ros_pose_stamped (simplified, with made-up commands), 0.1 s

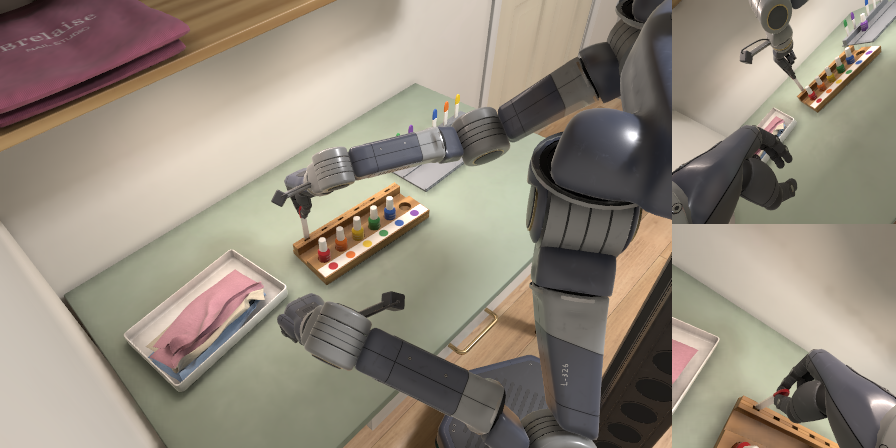R 618 79 128, 9 -4 -99, 91 -41 10, 0, tips 15 41 124, 16 54 126, 7 45 63, -10 43 56, -22 42 51. L 393 349 158, 8 -4 -100, -86 50 -9, 21, tips 15 -28 124, 23 -65 125, 6 -65 125, -10 -40 66, -21 -39 59. Base. Camera 64 702 895, 43 -57 -70, -84 -53 -8
right_pose: {position: {x: 0.6180, y: 0.0791, z: 0.1283}, orientation: {x: 0.839, y: 0.542, z: 0.027, w: 0.042}}
right_gripper: {position: 0.0000}
right_thumb: {thumb_x: 0.0150, thumb_y: 0.0406, thumb_z: 0.1239}
right_index: {index_x: 0.0162, index_y: 0.0545, index_z: 0.1256}
right_middle: {middle_x: 0.0066, middle_y: 0.0455, middle_z: 0.0631}
right_ring: {ring_x: -0.0100, ring_y: 0.0432, ring_z: 0.0556}
right_little: {little_x: -0.0218, little_y: 0.0417, little_z: 0.0509}
left_pose: {position: {x: 0.3934, y: 0.3487, z: 0.1576}, orientation: {x: -0.500, y: 0.865, z: -0.037, w: 0.023}}
left_gripper: {position: 0.0214}
left_thumb: {thumb_x: 0.0148, thumb_y: -0.0284, thumb_z: 0.1239}
left_index: {index_x: 0.0235, index_y: -0.0647, index_z: 0.1252}
left_middle: {middle_x: 0.0062, middle_y: -0.0648, middle_z: 0.1251}
left_ring: {ring_x: -0.0098, ring_y: -0.0400, ring_z: 0.0661}
left_little: {little_x: -0.0215, little_y: -0.0391, little_z: 0.0594}
base: {forward: 0.0000, left: 0.0000, turn_left: 0.000}

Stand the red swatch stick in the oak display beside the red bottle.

right_pose: {position: {x: 0.6170, y: 0.0795, z: 0.1276}, orientation: {x: 0.839, y: 0.542, z: 0.027, w: 0.042}}
right_thumb: {thumb_x: 0.0186, thumb_y: 0.0606, thumb_z: 0.1158}
right_index: {index_x: 0.0202, index_y: 0.0335, index_z: 0.1163}
right_middle: {middle_x: 0.0066, middle_y: 0.0446, middle_z: 0.0636}
right_ring: {ring_x: -0.0103, ring_y: 0.0426, ring_z: 0.0557}
right_little: {little_x: -0.0214, little_y: 0.0417, little_z: 0.0509}
left_pose: {position: {x: 0.3935, y: 0.3488, z: 0.1576}, orientation: {x: -0.500, y: 0.865, z: -0.037, w: 0.023}}
left_gripper: {position: 0.0215}
left_thumb: {thumb_x: 0.0146, thumb_y: -0.0284, thumb_z: 0.1243}
left_index: {index_x: 0.0236, index_y: -0.0655, index_z: 0.1251}
left_middle: {middle_x: 0.0062, middle_y: -0.0654, middle_z: 0.1250}
left_ring: {ring_x: -0.0098, ring_y: -0.0399, ring_z: 0.0662}
left_little: {little_x: -0.0209, little_y: -0.0394, little_z: 0.0587}
